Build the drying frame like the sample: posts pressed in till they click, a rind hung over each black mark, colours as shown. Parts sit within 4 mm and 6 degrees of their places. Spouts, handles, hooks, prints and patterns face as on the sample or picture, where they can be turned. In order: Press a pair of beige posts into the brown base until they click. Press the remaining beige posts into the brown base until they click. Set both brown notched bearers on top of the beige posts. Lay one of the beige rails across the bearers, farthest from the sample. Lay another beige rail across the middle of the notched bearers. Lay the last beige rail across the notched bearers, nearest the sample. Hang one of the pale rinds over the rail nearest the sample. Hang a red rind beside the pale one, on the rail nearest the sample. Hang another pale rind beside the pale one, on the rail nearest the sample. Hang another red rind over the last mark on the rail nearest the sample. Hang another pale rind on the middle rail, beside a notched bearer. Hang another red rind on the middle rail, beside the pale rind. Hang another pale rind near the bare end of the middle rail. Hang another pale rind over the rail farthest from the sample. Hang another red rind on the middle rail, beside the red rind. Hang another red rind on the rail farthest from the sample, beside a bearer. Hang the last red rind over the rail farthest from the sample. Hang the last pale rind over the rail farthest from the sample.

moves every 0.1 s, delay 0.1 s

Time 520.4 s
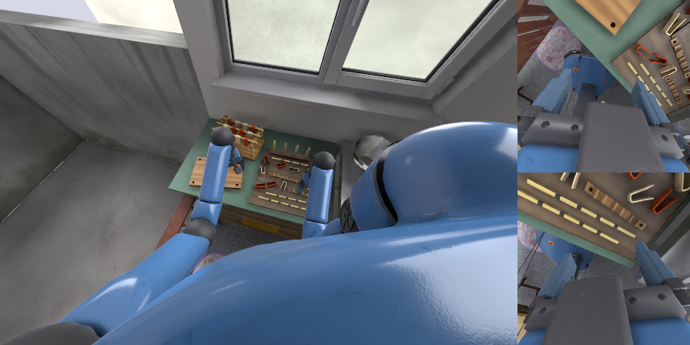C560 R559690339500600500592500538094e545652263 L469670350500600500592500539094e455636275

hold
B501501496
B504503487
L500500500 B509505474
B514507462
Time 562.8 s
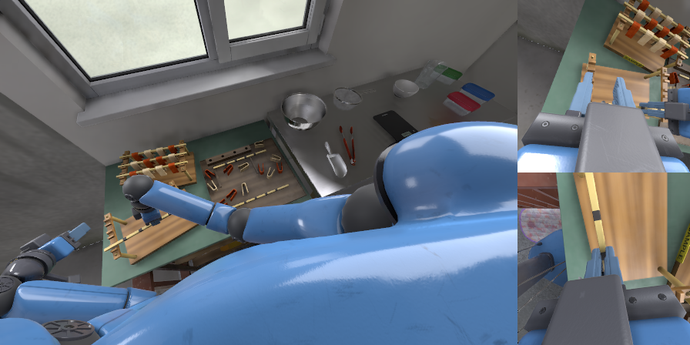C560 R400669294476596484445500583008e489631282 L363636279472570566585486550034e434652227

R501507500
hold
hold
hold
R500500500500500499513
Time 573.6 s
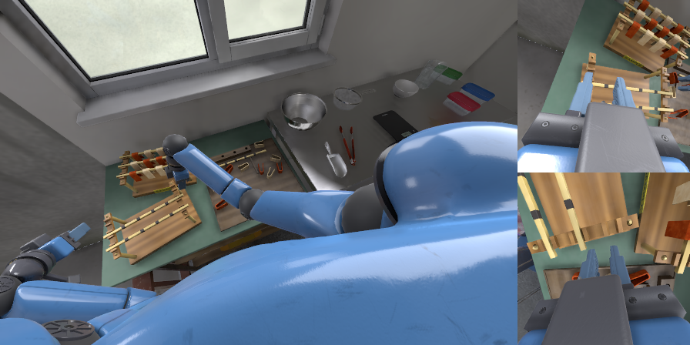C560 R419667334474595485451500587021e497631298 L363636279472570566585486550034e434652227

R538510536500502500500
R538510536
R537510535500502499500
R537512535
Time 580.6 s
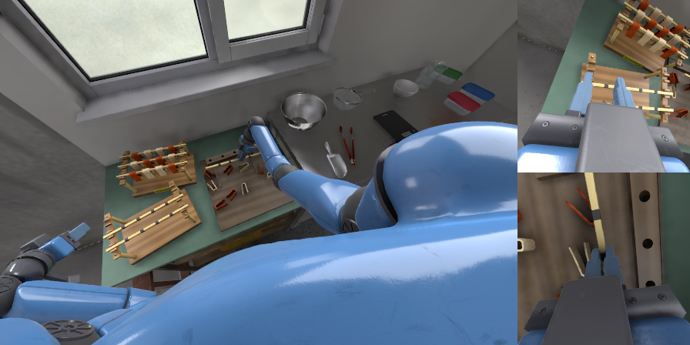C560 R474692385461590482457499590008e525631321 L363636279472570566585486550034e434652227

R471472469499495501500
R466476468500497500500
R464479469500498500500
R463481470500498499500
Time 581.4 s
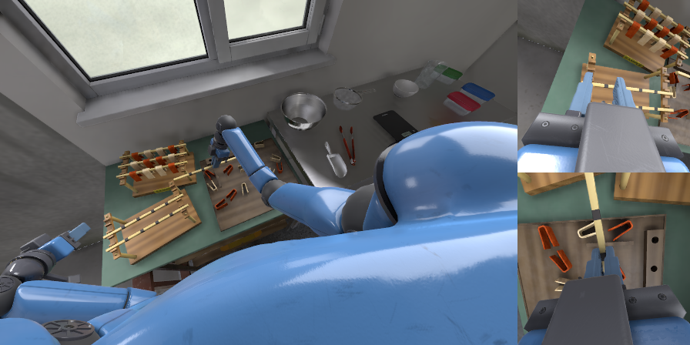C560 R446672359464591480449499586008e514636308 L363636279472570566585486550034e434652227

R460487472501499498500
R460489471501499498500
R460490471501499498500
R460492472501499498500
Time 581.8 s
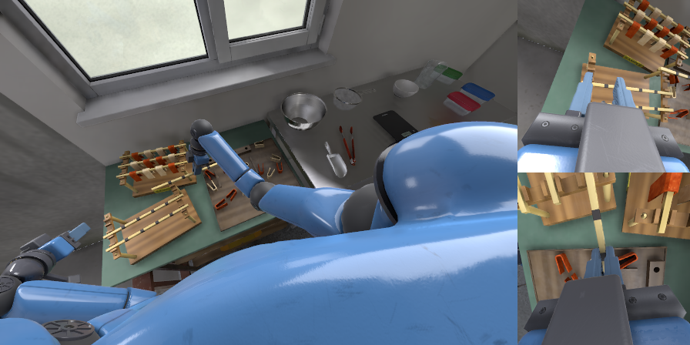C560 R428666346467592481448499585008e504632305 L363636279472570566585486550034e434652227

R459493472501499498500
R458496471501499498500
R458498471501499498500
R458500472502499498500
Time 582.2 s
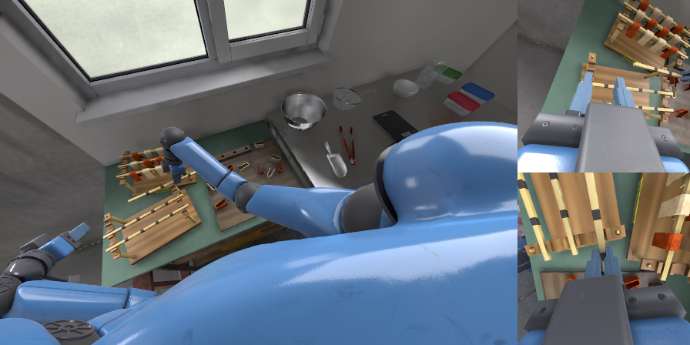C560 R410663334471594481447500585008e492626301 L363636279472570566585486550034e434652227

R459503472502499498500
R461506473501498498500
R467507477
R475506483501499499500
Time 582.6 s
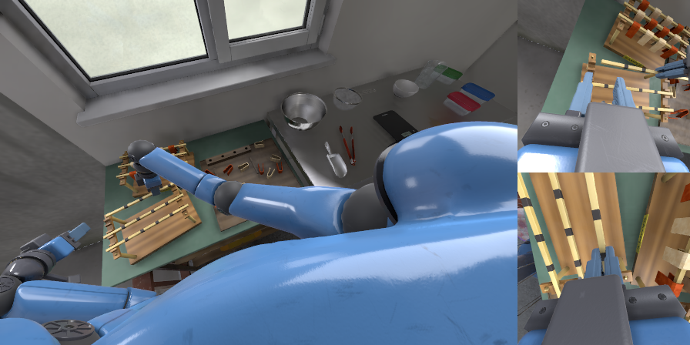C560 R392665321475595483445501583008e479615298 L363636279472570566585486550034e434652227

R487504491
hold
R501499500
R501499500
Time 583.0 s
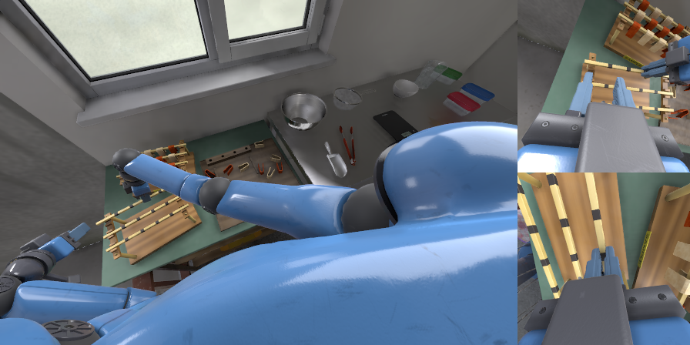C560 R385667317476596484444500583008e473608296 L363636279472570566585486550034e434652227

hold
hold
R499505500
R499511501
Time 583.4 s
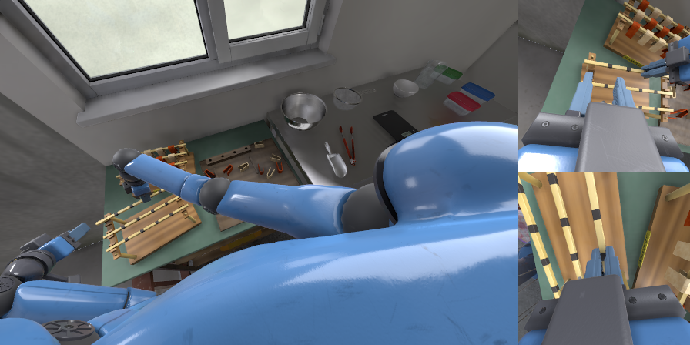C560 R385667317476596483444500583008e473608296 L363636279472570566585486550034e434652227

R500513501500500501500
R501511500
R501507500
hold
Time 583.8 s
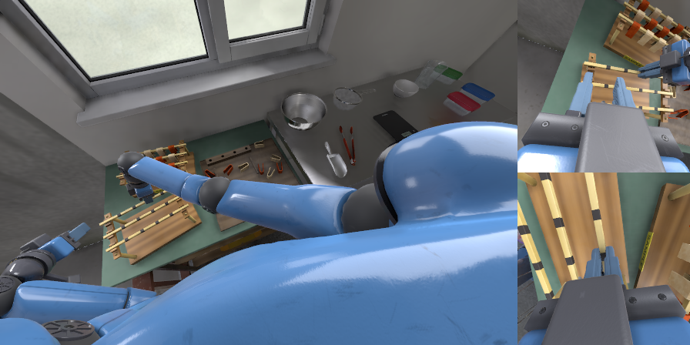C560 R385672317475595483444500583008e473608296 L363636279472570566585486550034e434652227

hold
R500500499500500500513
hold
hold
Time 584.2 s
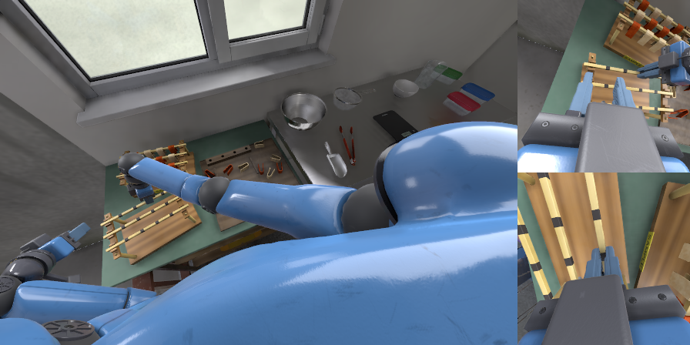C560 R385672317476596484444500583008e473607296 L363636279472570566585486550034e434652227

hold
hold
hold
R500498501500500500521
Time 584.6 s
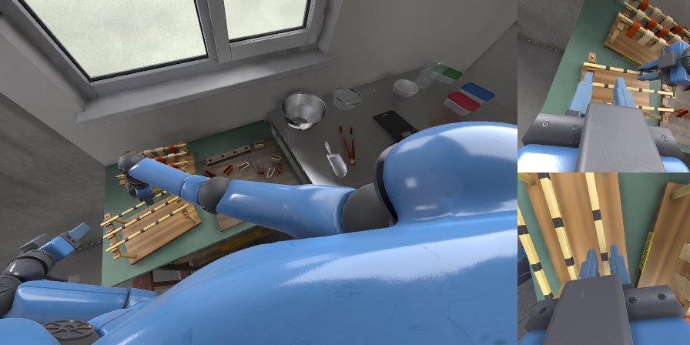C560 R385672317476596484444500583021e473607296 L363636279472570566585486550034e434652227

R503489502
R508480505501501499500
R524483514502503498500
R538491523503504497500
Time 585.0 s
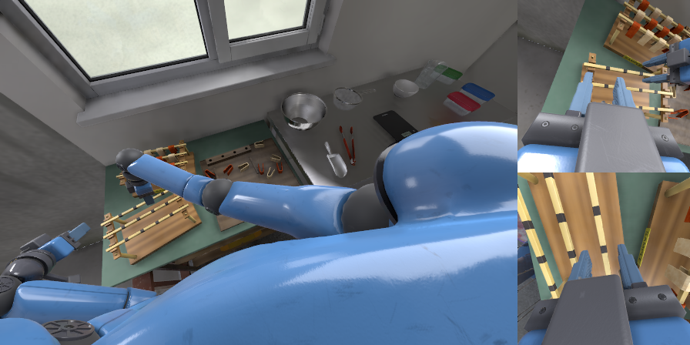C560 R387667318476596485445499583042e474610296 L363636279472570566585486550034e434652227

R545497528504505497500
R545500529504504497500
R545503531503504497500
R544504531503504497500
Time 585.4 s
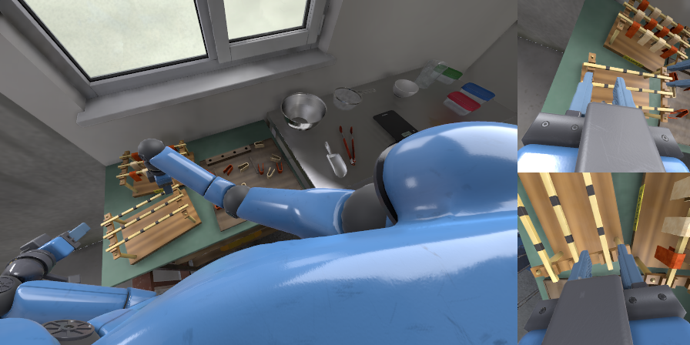C560 R406666330479597492450497587042e486623297 L362636279472570566585486550034e434652227

R544505531503504497500
R543506532503503498500
R542507533503503498500
R542508532503503498500
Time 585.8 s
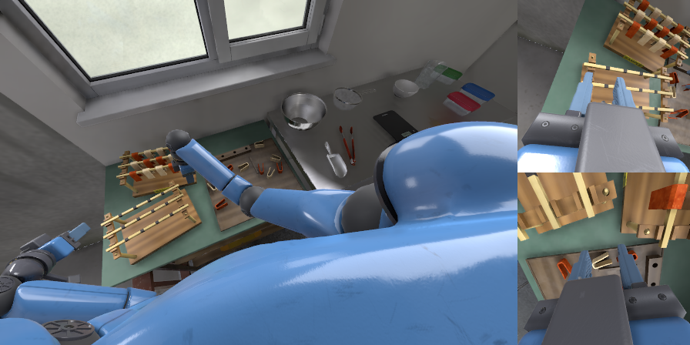C560 R425668345482598497455494589042e497631300 L363636279472570566585486550034e434652227

R541508532503503498500
R541508532503503498500
R540509533503503498500
R540510534503503498500
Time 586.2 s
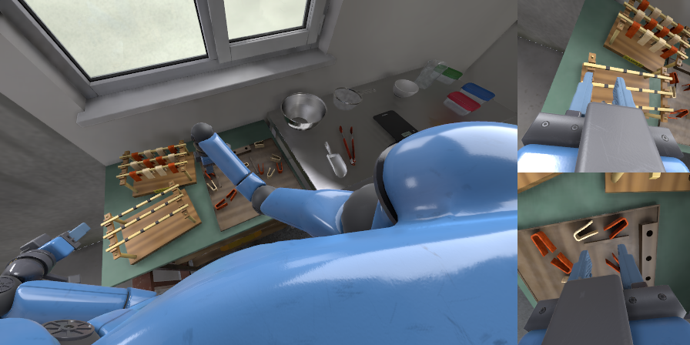C560 R444672359484599502459492591042e506635303 L363636279472570566585486550034e434652227

R540509534504504498500
R539510534504504498500
R538511534503503499500
R538511534503503499500
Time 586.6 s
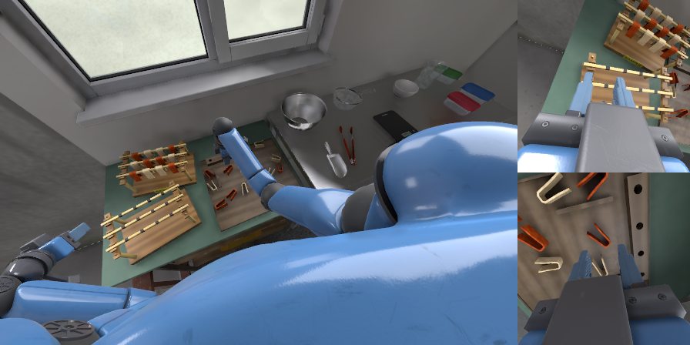C560 R461676374487599508464488592042e514637306 L363636279472570566585486550034e434652227

R538511535503503498500
R538511535504503498500
R538511536504504499500
R537511536504504499500
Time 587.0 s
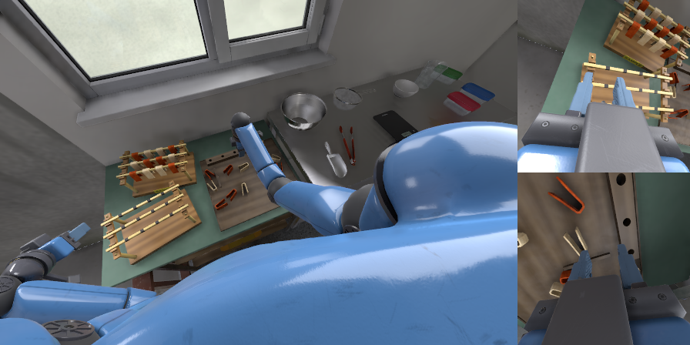C560 R478681390489599513468484593042e520636311 L363636279472570566585486550034e434652227

R536511536504503499500
R537511536504503499500
R537511536504504498500
R535511535504504498500
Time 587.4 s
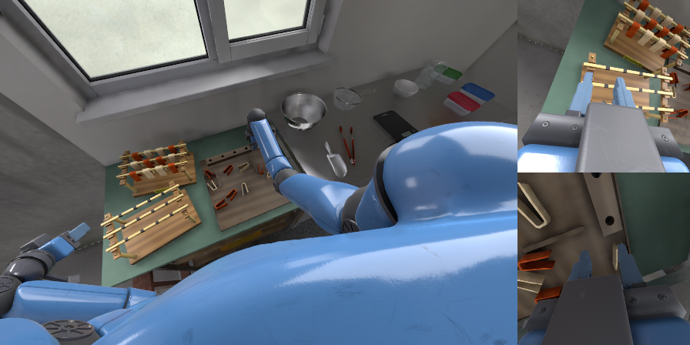C560 R494687406491598519473480594042e525633318 L363636279472570566585486550034e434652227

R530509530503503499500
R523506522503502499500
R512503512
hold
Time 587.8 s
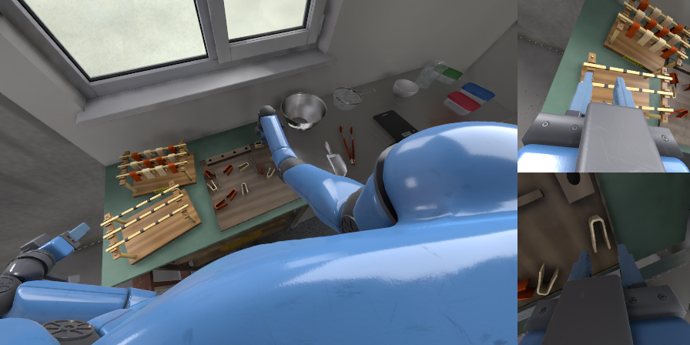C560 R506690417494597523476476594042e529628326 L363636279472570566585486550034e434652227

hold
R500499499
R500502500
R501513500
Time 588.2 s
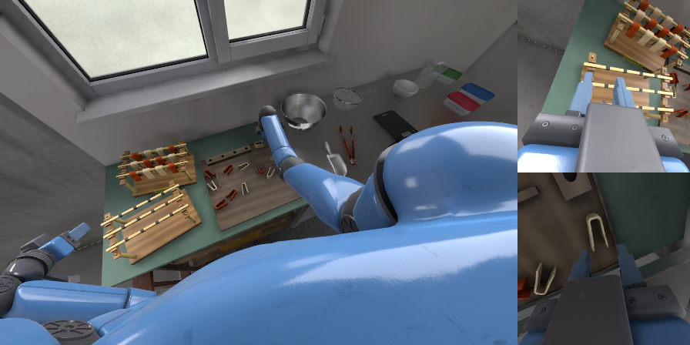C560 R506690418494597523476476594042e530627327 L363636279472570566585486550034e434652227

R500523500500501500500
R500526499
R500523500500501500500
R500513500
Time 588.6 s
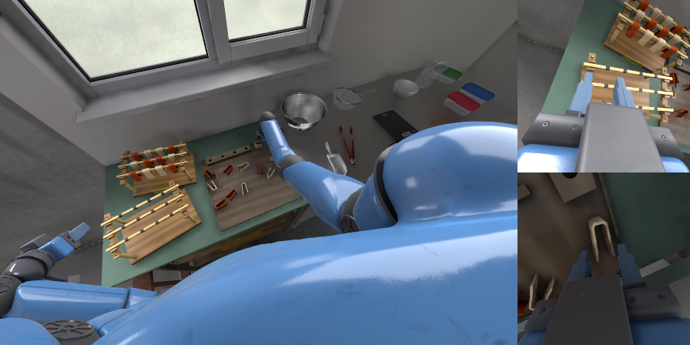C560 R506700418495597523477476594042e529626328 L363636279472570566585486550034e434652227

hold
hold
R500500500500500501485
R500500500
